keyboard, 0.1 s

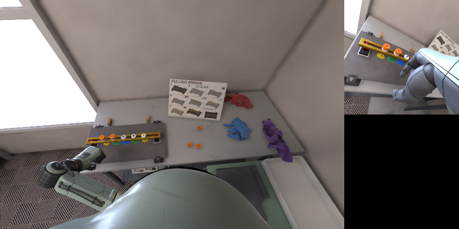R -404 762 260, 0 100 0, 30 0 95, 24, tips 19 26 148, 19 86 150, 8 53 89, -13 49 80. Base. Head 10 53. Camera 948, 0 80 61, 100 0 0

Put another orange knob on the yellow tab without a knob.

> d13 f1 w8 z5
